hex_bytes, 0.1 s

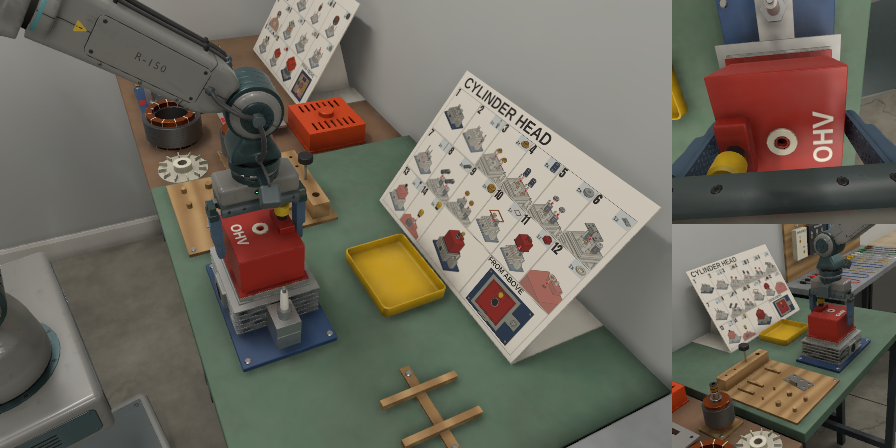R -88 527 562, 1 100 0, -91 0 -42, 110. Base. Camera 1454, 3 66 75, 100 -5 0

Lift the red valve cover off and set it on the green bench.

8008008008008008003D5800800800
